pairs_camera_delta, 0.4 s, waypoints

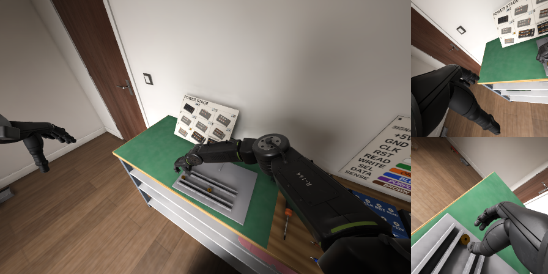R -122 186 716, 0 76 65, -90 -28 34, 32, tips 12 17 105, 20 61 105, 5 62 105, -8 34 56, -18 33 50. L -376 40 351, 0 76 65, 13 64 -75, 81, tips 13 10 103, 18 -89 104, 3 -90 105, -11 -90 102, -24 -88 86. Base. Camera 664, 0 -76 -65

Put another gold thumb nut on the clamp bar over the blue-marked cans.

R: position x=+3 y=+27 z=+20 rotation rx=+0.1 ry=+0.4 rz=+0.3 grip=+1 thumb thumb_x=+0 thumb_y=+0 thumb_z=+0 index index_x=+0 index_y=+0 index_z=+0 middle middle_x=+0 middle_y=+0 middle_z=+0 ring ring_x=+0 ring_y=+0 ring_z=-1 little little_x=+0 little_y=+0 little_z=+0 | L: position x=+0 y=+0 z=+0 | base forward=+0 left=+0 turn_left=+0.0
